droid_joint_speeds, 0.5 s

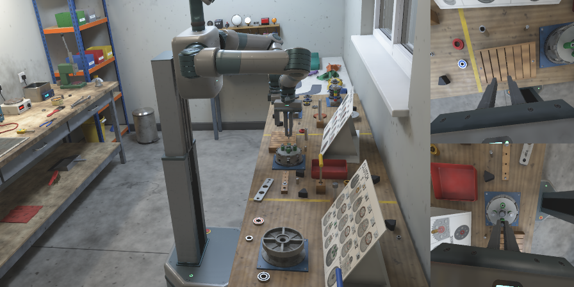R joints 91 9 -119 113 -101 63 -157, 449 18 154, -1 0 -100, -99 12 1, 9. L joints 73 53 -110 136 58 -76 89, 378 244 129, 0 0 -100, 1 -100 0, 29. Torso joints 916. Base. Camera 544 -1889 953, -22 89 -40, 98 20 -10

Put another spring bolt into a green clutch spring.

[-0.03, -0.04, -0.02, -0.04, -0.02, -0.02, -0.23, 1.00, 0.00, 0.00, 0.00, 0.00, 0.00, 0.00, 0.00, 0.77, 0.000, 0.000, 0.000, 0.000]
